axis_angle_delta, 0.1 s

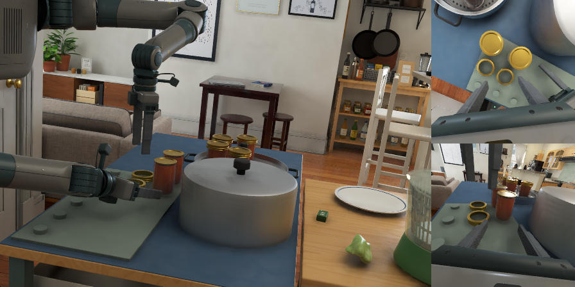R 544 167 42, -5 94 -34, 100 5 0, 86. L 458 243 137, 0 1 -100, 85 -53 0, 86. Base. Camera 1390 -833 535, -51 82 -25, 83 55 10

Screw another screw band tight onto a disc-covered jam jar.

right position: 0.0 0.0 0.0
left position: -0.4 -1.7 -5.4; rotation: -0.07 -0.01 1.00 10.0
base: 0.0 0.0 0.0
